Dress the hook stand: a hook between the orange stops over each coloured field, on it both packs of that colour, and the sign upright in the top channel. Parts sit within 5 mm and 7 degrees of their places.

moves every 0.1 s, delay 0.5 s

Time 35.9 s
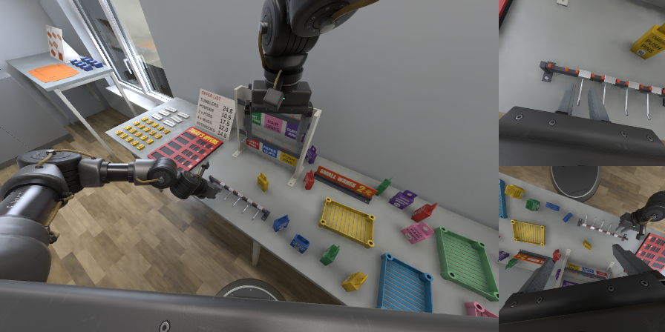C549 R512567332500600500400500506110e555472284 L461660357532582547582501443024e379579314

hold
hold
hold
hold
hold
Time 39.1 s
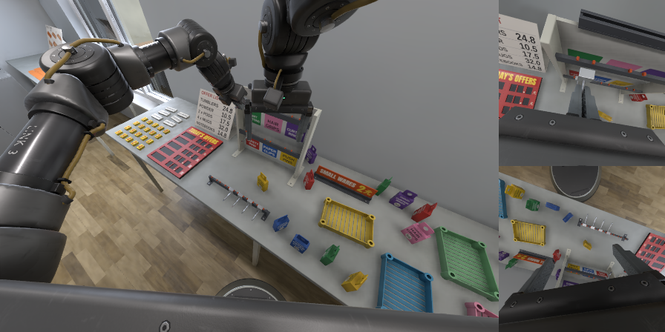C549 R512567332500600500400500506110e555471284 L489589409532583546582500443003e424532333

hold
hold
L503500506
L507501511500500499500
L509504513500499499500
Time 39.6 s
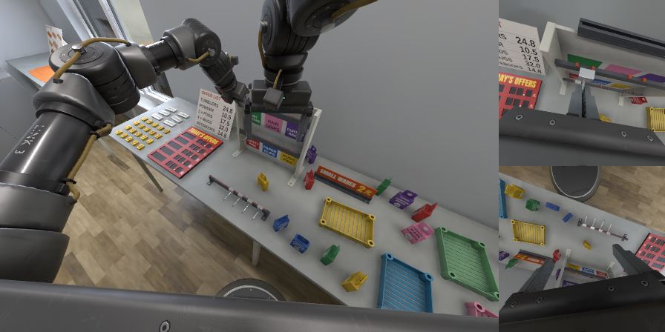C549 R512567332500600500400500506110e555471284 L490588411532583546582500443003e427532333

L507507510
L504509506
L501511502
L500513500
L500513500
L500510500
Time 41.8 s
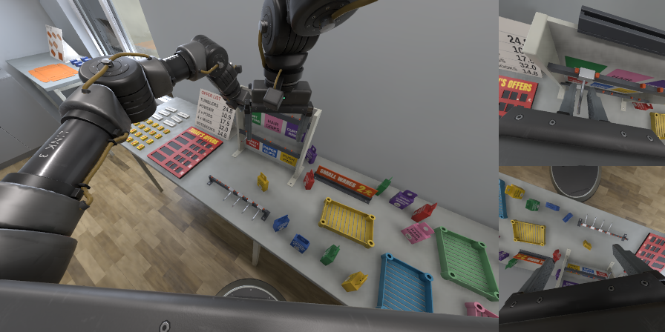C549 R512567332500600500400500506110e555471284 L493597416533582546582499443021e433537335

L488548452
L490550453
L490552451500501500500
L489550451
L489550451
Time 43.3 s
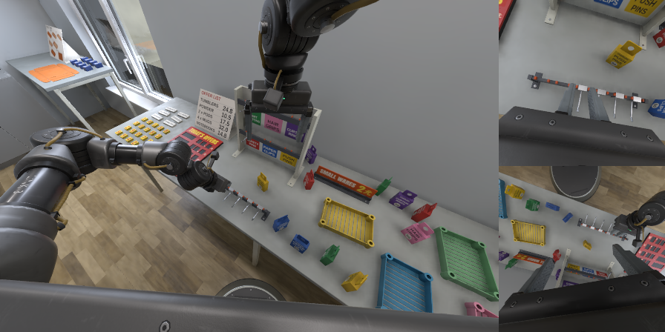C549 R512567332500600500400500506110e555472284 L473647353533582547582500443024e389571322

hold
hold
L502508502501500500500
L503515503
L504521504e506511499
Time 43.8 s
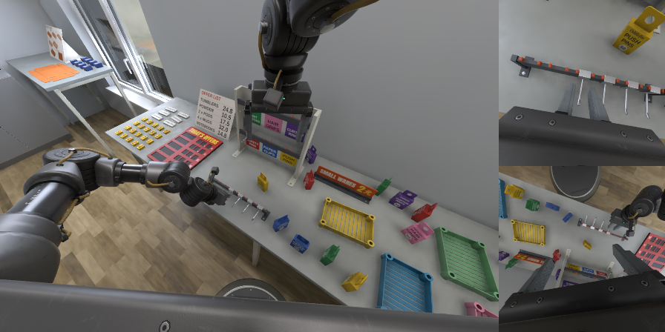C549 R512567332500600500400500506110e555472284 L472659349533582547582500443024e387581318

L504520504e506510499
L503516503
L501509501500500500475
L500503501
hold
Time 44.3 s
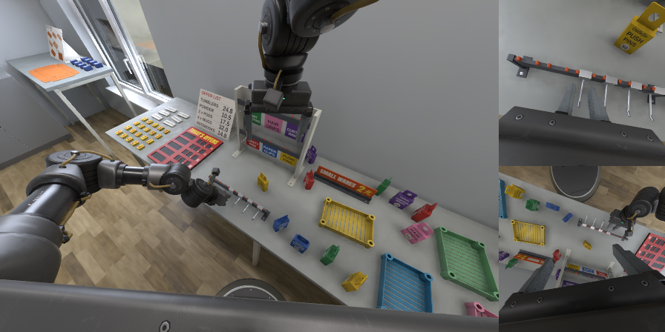C549 R512567332500600500400500506110e555472284 L472662349533582547582500443024e387583318

hold
hold
hold
hold
hold
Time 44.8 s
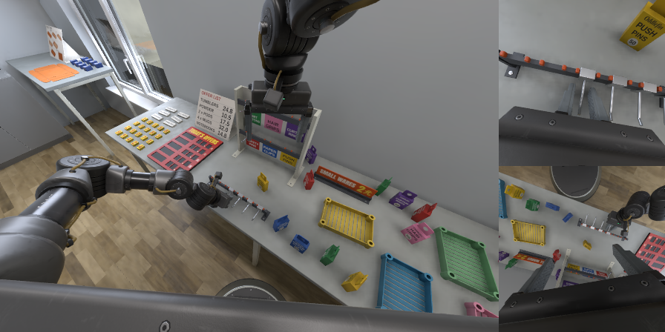C549 R512567332500600500400500506110e555472284 L473669351533582547582500443019e389587317

L500492500
L500484501
L500474501
L501468502
L507457507
L515452515
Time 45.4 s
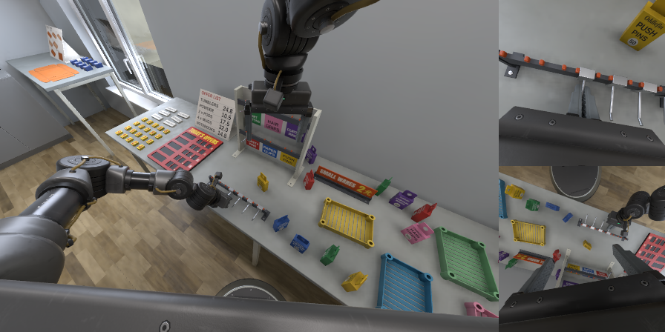C549 R512567332500600500400500506110e555472284 L473669351533582547582500443003e389587317

L527455528
L536464539e542469525
L542472546499500501500
L543475547
L544476548
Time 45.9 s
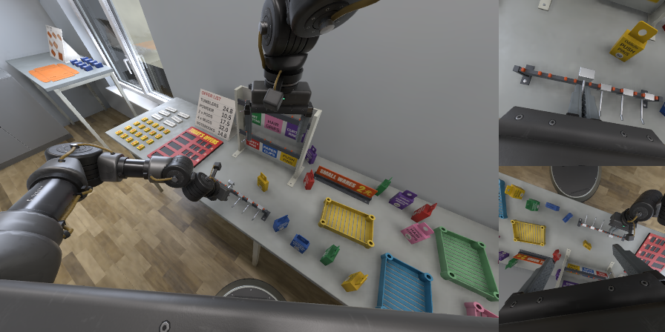C549 R512567332500600500400500506110e555472284 L475653353533582548582500443003e389579320

L543478547
L542481546500500500500
L538485544
L528490534
L518495524
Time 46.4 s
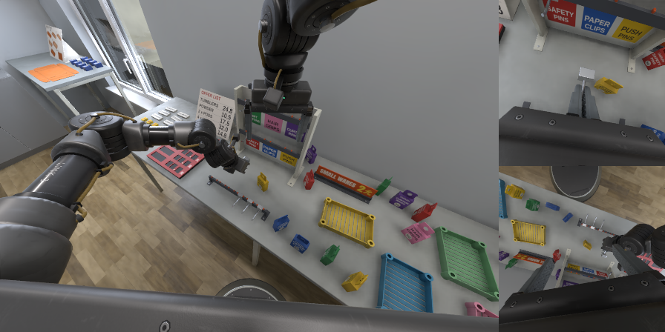C549 R512566332500600500400500506110e555471284 L493637373532583546582500443003e408564331

L509498513501500500500
L504499507
hold
L501500501
hold
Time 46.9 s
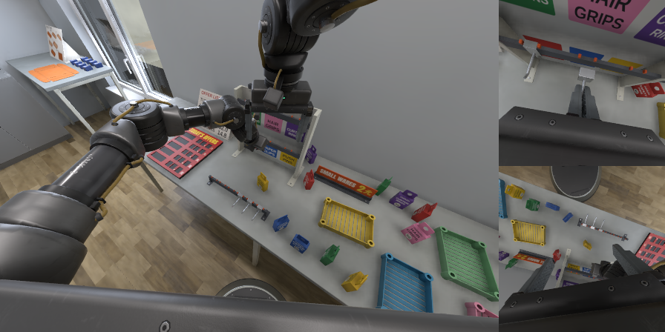C549 R512567332500600500400500506110e555471284 L510629393532583546582500443003e432559335

hold
hold
L503501505
L507502511501500499500
L509504512
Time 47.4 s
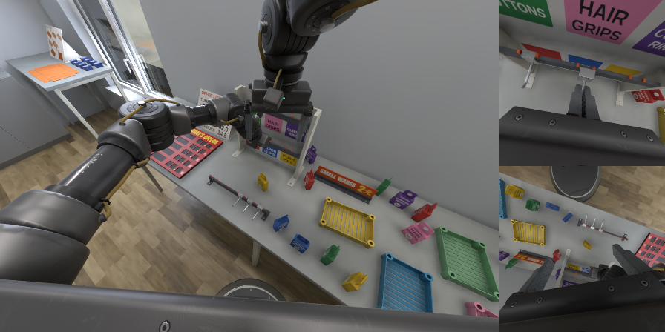C549 R512567332500600500400500506110e555471284 L513629396532583546582500443003e437559335

L507507510501500499500
L504510505
L501512502
L500512500
L500512500
L500510500
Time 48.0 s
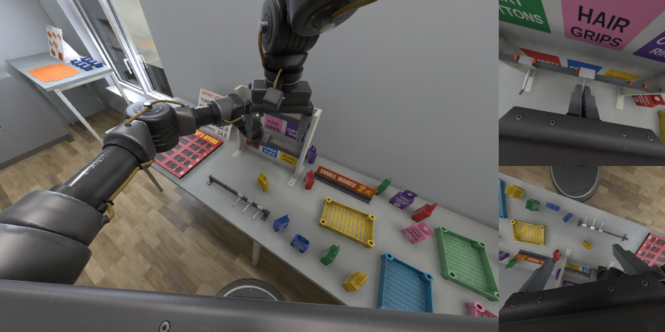C549 R512567332500600500400500506110e555471284 L515630399533582547582500443003e441560335

L500507499
L500503500
hold
hold
hold
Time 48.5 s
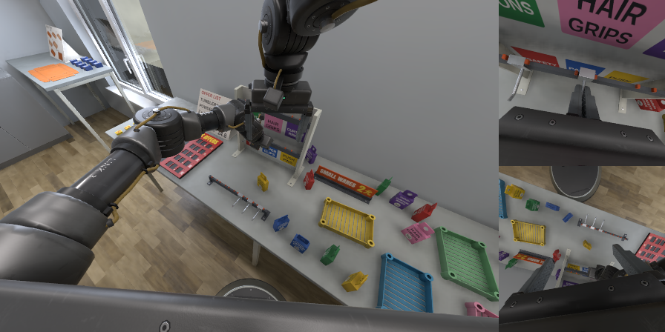C549 R512566332500600500400500506110e555471284 L516636401533582547582500443003e443563334

L500499499500500500518
hold
hold
L499500500
hold
hold
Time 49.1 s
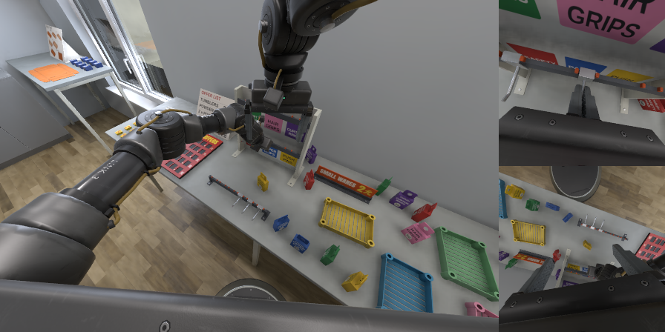C549 R512567332500600500400500506110e555471284 L516638400533582547582500443003e443565334

L497498495
L491495487
L483492475
L474490462
L469495451
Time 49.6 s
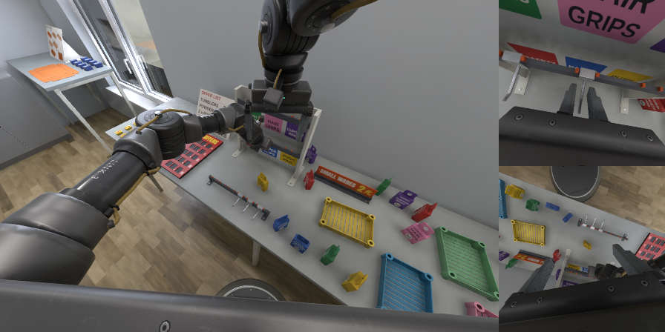C549 R512566332500600500400500506110e555471284 L516638400533582547582500443021e443564334

L467505445e452501496
L468515441500500500503
L468520440
L469522440
L469523440
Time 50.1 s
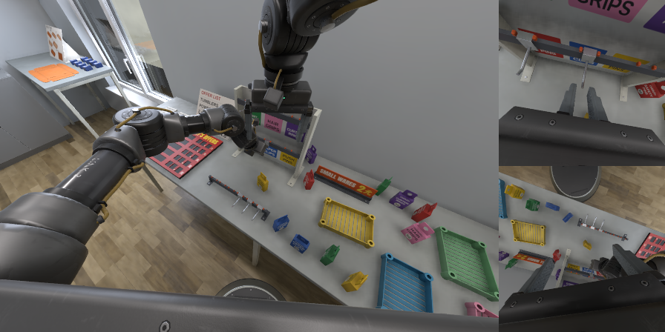C549 R512567332500600500400500506110e555471284 L508634389533582548582500443021e431563335

L470528443
L474536449
L481538462499500501500
L489532479
L495522492
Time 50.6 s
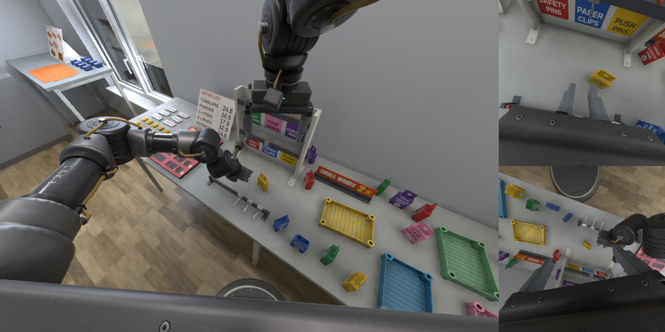C549 R512567332500600500400500506110e555472284 L492642361533581548582500443024e410568331

L499513498
L500506499
hold
hold
hold
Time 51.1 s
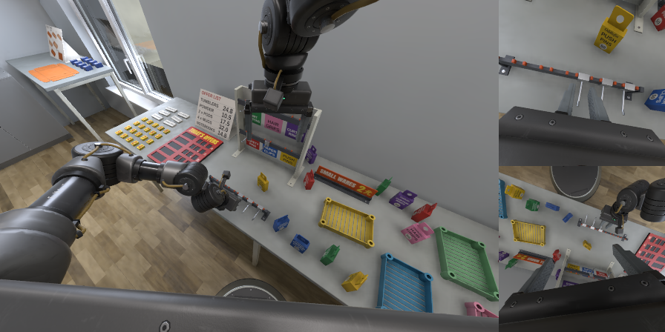C549 R512567332500600500400500506110e555472284 L483657342532582548582501443024e399581324

L502507502
L504514503e502508498
L504520503e502512496
L504519504500500499500e501511496
L503514503
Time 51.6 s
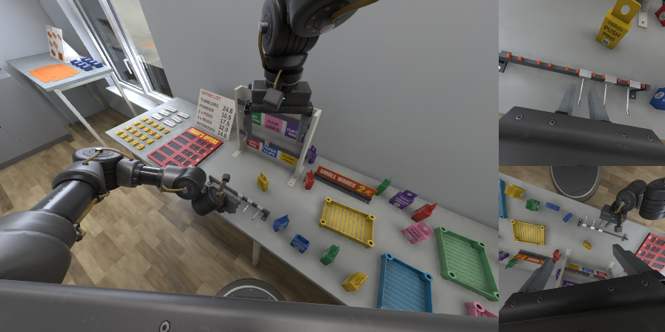C549 R512567332500600500400500506110e555472284 L482660342532582547582501443024e398584323

L502508502500500500475
hold
hold
hold
hold
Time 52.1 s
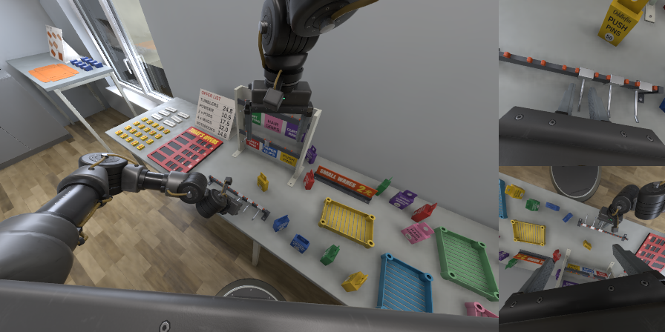C549 R512567332500600500400500506110e555471284 L484667343533582547582500443024e399588321

hold
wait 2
L500492500
L500484500
L500475500
L501470501
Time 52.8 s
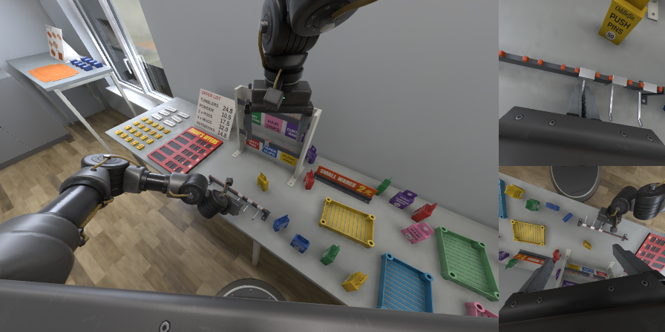C549 R512567332500600500400500506110e555471284 L484669343532582547582500443004e399589321

L502466504
L504462509499501500500
L508461522499502500500
L511461535499502500500
L512459545499502500500e510462512
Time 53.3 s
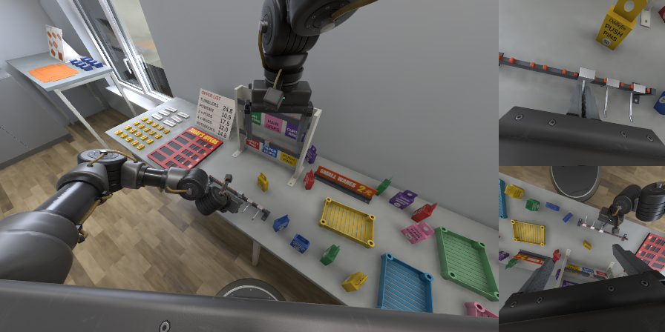C549 R512567332500600500400500506110e555471284 L484662343533582547582500443003e399586322

L513456548498502500500
L513451545499502500500
L515448541499502500500
L515448540
L515450543499501500500
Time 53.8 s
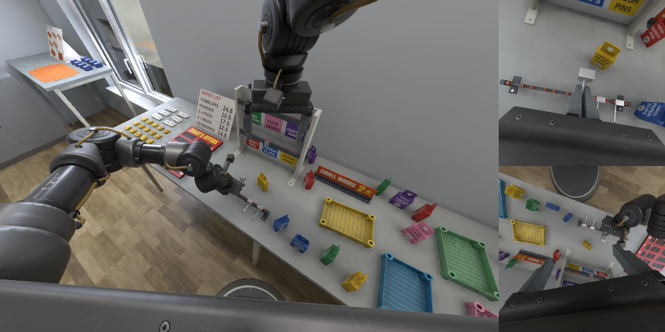C549 R512567332500600500400500506110e555471284 L488643353534582545581499441003e402572328

L512455546498501498500
L511457546497501496500
L514456534499500497500
L521453521501498499500
L529454508504496502500
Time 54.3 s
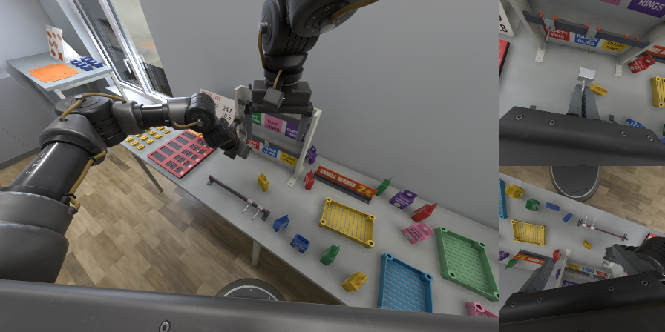C549 R512567332500600500400500506110e555471284 L494619375535583543579498439003e410554333

L533459503504495504500
L528472505504496504500
L520486510
L509496510501499501500
L503499507
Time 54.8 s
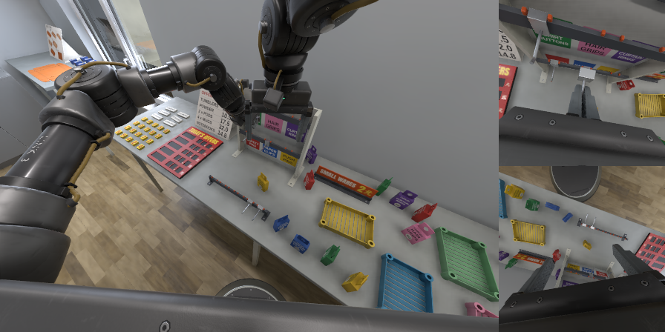C549 R512567332500600500400500506110e555471284 L502597392538583541579494439003e421541334

L501500503
hold
hold
hold
hold
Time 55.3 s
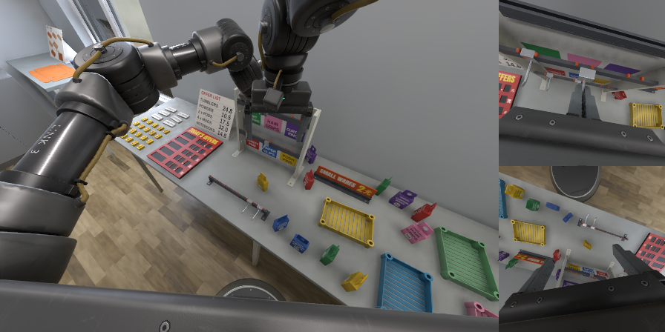C549 R512567332500600500400500506110e555471284 L512588395532583546582500443003e437532333

hold
hold
hold
hold
hold
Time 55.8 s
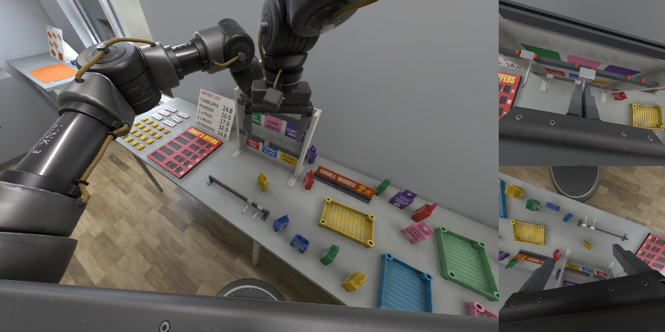C549 R512567332500600500400500506110e555471284 L513588396532583546582500443003e438532333

L503501506
L507503511501500499500
L508506512
L507508509
L504510506
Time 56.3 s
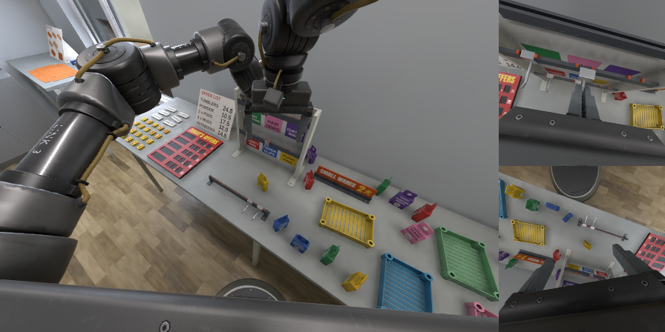C549 R512567332500600500400500506110e555471284 L513588396532583546582500443003e438532333

L502512502
L500513500
L499513499
L499510499
L499507499
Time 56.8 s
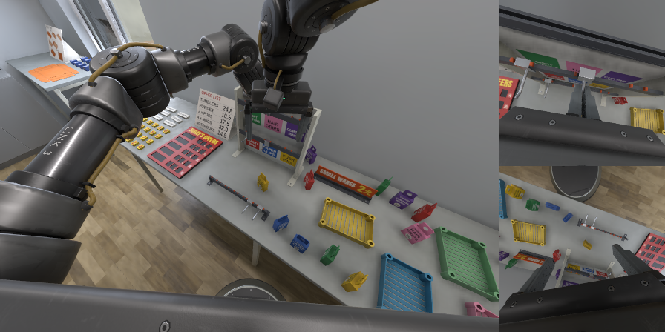C549 R512567332500600500400500506110e555471284 L515590400533582546582500443003e442533333

hold
hold
hold
L500500499500499500518
hold
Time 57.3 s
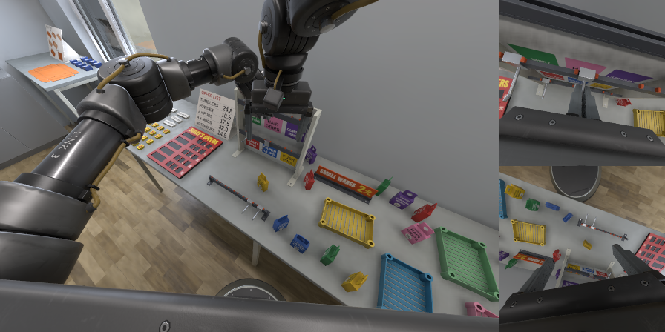C549 R512567332500600500400500506110e555471284 L516596400533582547582500443003e442537334

hold
hold
R501500500500501500500 L499499499
R506504500498504500500 L495497493500501500500
R512508500497510500500 L489495484
R522514501494518501500e527512520 L480493473
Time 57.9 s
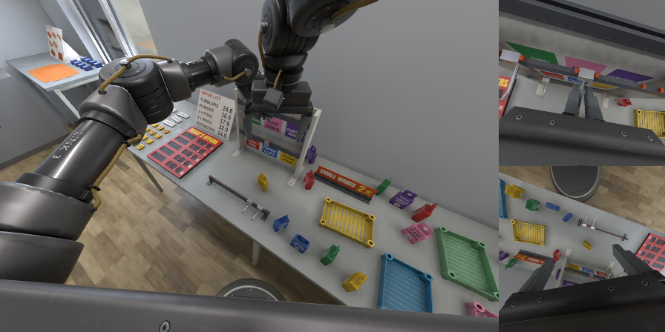C549 R512567332500600500400500506110e555471284 L516597400532582547583500444019e443538334

R531520501492525502500e540518525 L474492462
R537524502490529504500e550524528 L472497456e456493498
R538524502491531504500e554528525 L475506454
R537523502491531505500e560534523 L480522454
R536524502492531506500e563538518 L485537455499500500503
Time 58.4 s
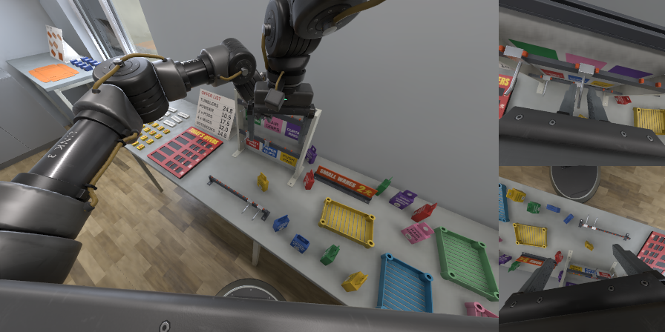C549 R514568332500600498401500512110e557472286 L514596398533582547582500443021e439537334

R536524503492531507500e565542512 L489549456
R537524504493531507500e565543504 L492552458
R537524505494530508500 L493552458
R536523505495530509500 L493551459
R535523505496531510500e559543483 L492551458
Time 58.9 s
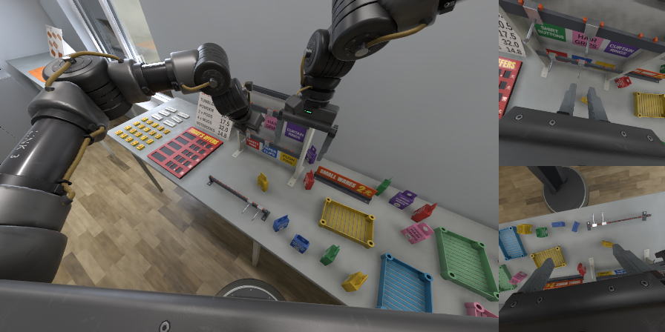C549 R531579334490598485418500557110e581485298 L502597377533582547582500443021e420537334

R535523506497531510500e557545478 L492551458500500500500
R536523507499531510500 L493553460
R537523508500530510500 L494554463
R534521507500529509500 L495553470
R532520507501527509500 L495550477
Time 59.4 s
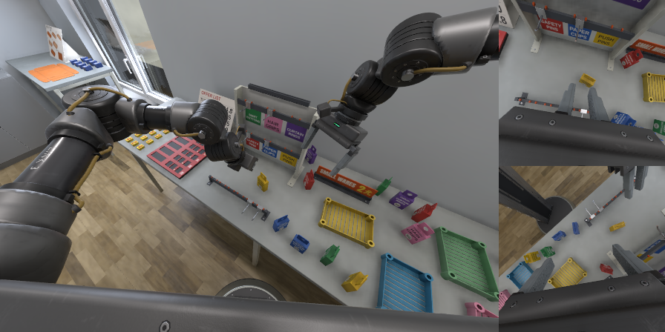C549 R549591335468594485458500591110e612504299 L497621356533582547582500443024e415552334

R524515505501521507500 L496539487e490535487
R516510504501514504500 L497526494501500500500e492521491
R508505503501507502500 L499514499
R504503502501503501500 L499508499
hold
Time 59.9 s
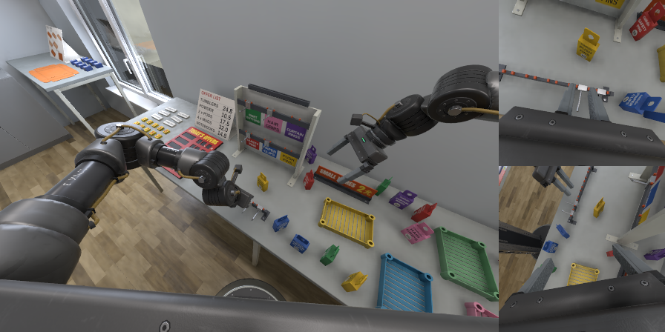C549 R567602339449586505509500600110e637525285 L494647338533582547582500443024e415574331

hold
L500500500
hold
hold
hold
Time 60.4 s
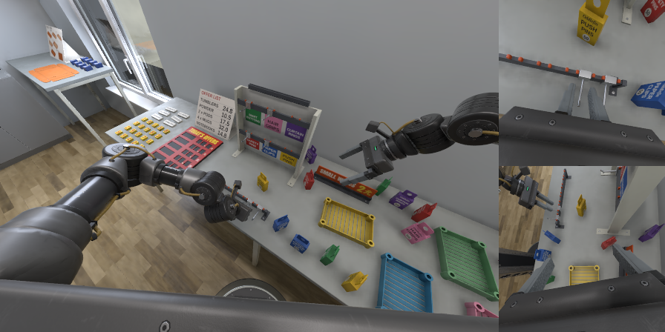C549 R574607341445582518531500595110e645533276 L493660334532582548582500443024e412585327

L502506502
L504513503
L504517504499500500500
L503516504
L502512503
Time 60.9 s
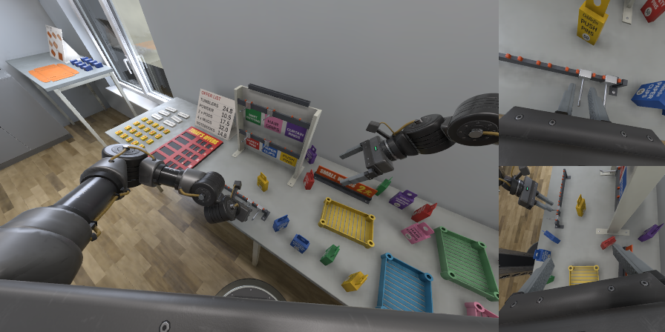C549 R575607341445582518531500595110e645533276 L493660334533582548582500443024e412585327

L501507501500500500475
L500502500
L500501500
hold
hold
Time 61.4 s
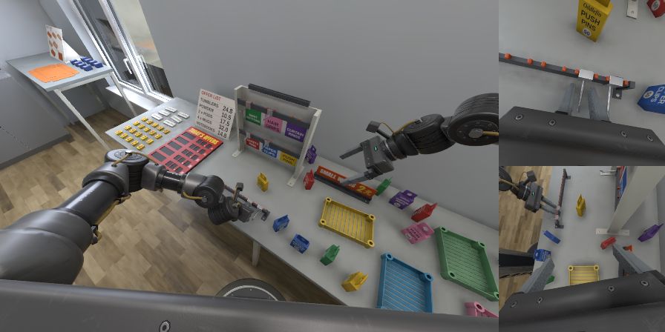C549 R575607341446582518531500595110e645533276 L495667336532582547582500443024e412589325

hold
hold
hold
L500492500
L500484500
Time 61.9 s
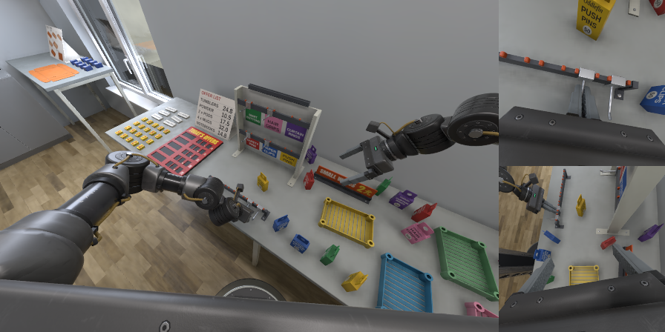C549 R575607341445582518531500595110e645533276 L495668336533582547582500443003e412590325

L501474500
L502468501
L507458507e519466516
L515451515
L527455528499500501500
L537464538
L542472544
L544475546500500500500
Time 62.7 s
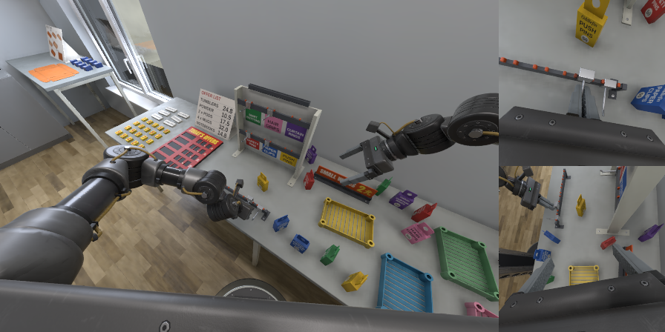C549 R575607341446582518531500595110e645533276 L495659336533582547582500443003e413585327

L544477546500500500500
L545477547
L542481546
L539484544
L528491534
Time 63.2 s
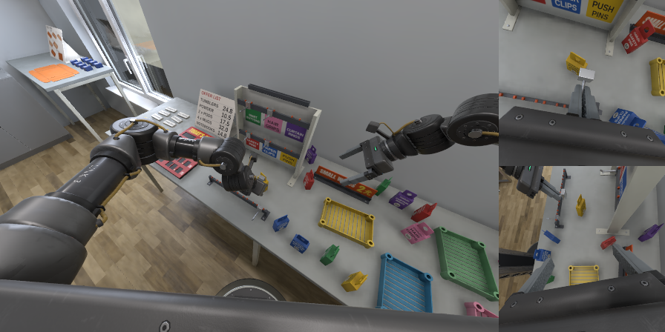C549 R575607341446582518531500595110e644533276 L508640350532583546582500443003e427568334

L519494524
L509498514
L504499507500500500500
L501500503
L501500501
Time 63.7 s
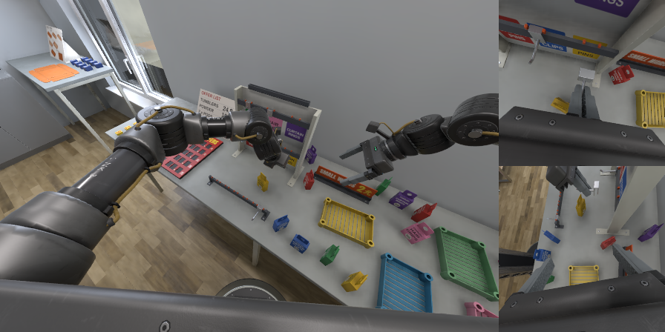C549 R575607341446582518531500595110e644533276 L529630373531584545582500443003e447561334

hold
hold
hold
L503501506501500500500
L507502512502500501500
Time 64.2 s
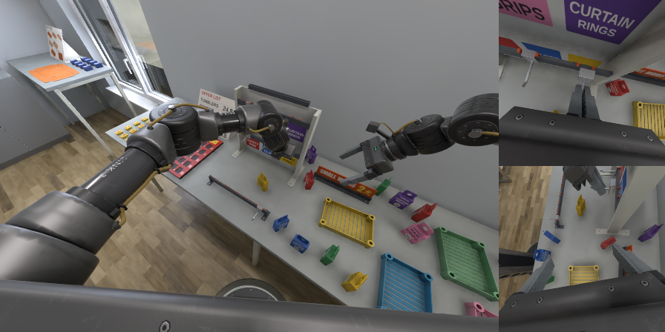C549 R575607341446582518531500595110e645533276 L535629380532583545582500443003e454560333

L508504513502500501500
L506506510502500500500
L503509506
L501511503501500500500
L500512501
L500513500
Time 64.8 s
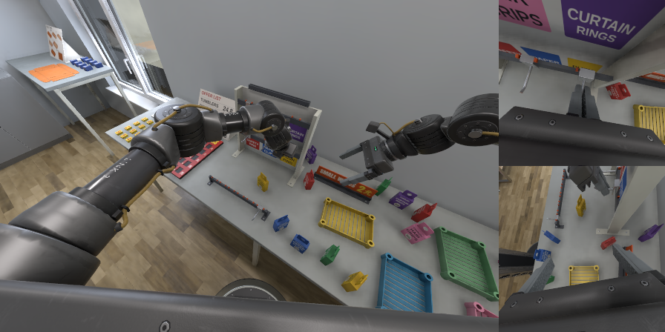C549 R575607341446582518531500595110e645533276 L537630383531583546582501443003e457560332

L500511499
L500507499
L499503500
hold
hold
